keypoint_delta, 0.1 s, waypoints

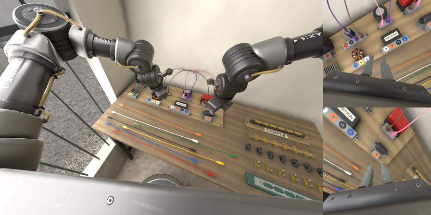R 265 431 329, 17 97 19, 81 -25 53, 21. L 12 431 434, 28 89 36, 45 21 -87, 21. Base. Camera 577, 0 78 63, 100 0 0

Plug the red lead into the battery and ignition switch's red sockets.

R463502465528498457519500468 L456493474453517480467514485 B500500500
